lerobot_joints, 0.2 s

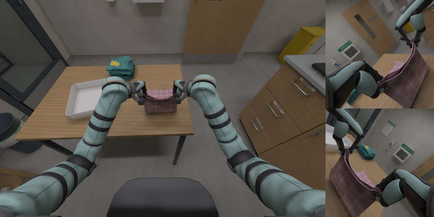R joints 35 12 -19 111 47 -98 51, 524 -58 973, 17 18 -97, 93 31 22, 0, tips 13 27 104, 18 38 104, 3 36 105. L joints 32 14 -16 114 47 -100 52, 519 88 973, 18 -18 -97, -94 25 -22, 0, tips 14 -27 104, 18 -38 104, 4 -36 105. Torso joints 281. Base. Head 0 48. Camera 116 1 1401, 60 0 -80, 0 -100 0
{"right_j1.pos": 34.9, "right_j2.pos": 12.3, "right_j3.pos": -18.5, "right_j4.pos": 110.5, "right_j5.pos": 46.7, "right_j6.pos": -98.5, "right_j7.pos": 50.5, "right_grip.pos": 0, "right_thumb_x.pos": 13.4, "right_thumb_y.pos": 27.4, "right_thumb_z.pos": 103.6, "right_index_x.pos": 18.0, "right_index_y.pos": 38.1, "right_index_z.pos": 104.1, "right_middle_x.pos": 3.3, "right_middle_y.pos": 36.2, "right_middle_z.pos": 104.6, "left_j1.pos": 32.1, "left_j2.pos": 13.9, "left_j3.pos": -15.9, "left_j4.pos": 114.0, "left_j5.pos": 47.0, "left_j6.pos": -99.9, "left_j7.pos": 51.5, "left_grip.pos": 0, "left_thumb_x.pos": 13.8, "left_thumb_y.pos": -26.8, "left_thumb_z.pos": 103.7, "left_index_x.pos": 17.8, "left_index_y.pos": -38.2, "left_index_z.pos": 104.2, "left_middle_x.pos": 3.6, "left_middle_y.pos": -35.8, "left_middle_z.pos": 104.5, "t1.pos": 281.1, "forward.pos": 0.0, "left.pos": 0.0, "turn_left.pos": 0.0, "pan.pos": 0.1, "tilt.pos": 47.9}

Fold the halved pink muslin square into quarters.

{"right_j1.pos": 39.5, "right_j2.pos": 11.8, "right_j3.pos": -16.6, "right_j4.pos": 104.9, "right_j5.pos": 51.4, "right_j6.pos": -101.8, "right_j7.pos": 50.9, "right_grip.pos": 0, "right_thumb_x.pos": 17.4, "right_thumb_y.pos": 60.7, "right_thumb_z.pos": 86.6, "right_index_x.pos": 14.3, "right_index_y.pos": 16.5, "right_index_z.pos": 90.8, "right_middle_x.pos": 4.8, "right_middle_y.pos": 26.9, "right_middle_z.pos": 98.1, "left_j1.pos": 36.9, "left_j2.pos": 13.5, "left_j3.pos": -13.9, "left_j4.pos": 108.4, "left_j5.pos": 52.4, "left_j6.pos": -104.3, "left_j7.pos": 52.4, "left_grip.pos": 0, "left_thumb_x.pos": 16.8, "left_thumb_y.pos": -59.7, "left_thumb_z.pos": 87.4, "left_index_x.pos": 14.2, "left_index_y.pos": -15.8, "left_index_z.pos": 90.0, "left_middle_x.pos": 5.0, "left_middle_y.pos": -25.8, "left_middle_z.pos": 98.0, "t1.pos": 281.0, "forward.pos": -0.1, "left.pos": -0.1, "turn_left.pos": 0.0, "pan.pos": 0.1, "tilt.pos": 47.9}
